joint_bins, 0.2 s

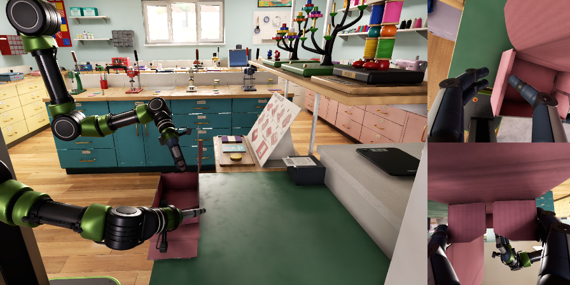R joints 9 1 80 71 -54 163, 530 -82 38, 2 88 -48, -100 0 -4, 126, tips 0 -92 134, 12 66 147, -12 68 148. L joints 3 0 105 49 -80 96, 544 141 86, 32 -14 -94, 19 -96 21, 34, tips 0 26 146, 12 -25 147, -12 -25 146. Torso joints 665. Base. Camera 642 -750 514, 2 94 -35, 100 -3 -1

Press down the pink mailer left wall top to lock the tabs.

128 128 128 128 128 128 255 128 127 128 128 129 128 128 131 127 129 127 127 130 131 128 69 128 128 128 128 128 128 128 128 128 128 128 128 128
